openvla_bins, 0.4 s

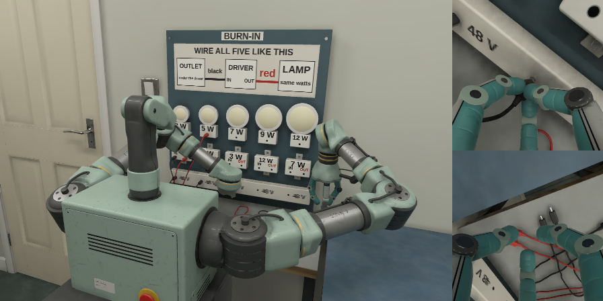R 318 170 1048, 3 92 38, -95 14 -26, 24, tips 0 -20 147, 17 10 147, -17 10 147. L 7 144 1293, -1 22 97, 59 -79 19, 3, tips 0 4 142, 11 -5 146, -11 -4 145. Base. Camera 583, 2 -96 -28

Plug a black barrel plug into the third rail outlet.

128 128 128 128 128 128 43 128 128 128 128 128 128 128 128 128 130 127 133 128 128 128 14 128 128 128 128 128 127 128 128 128 128 128 128
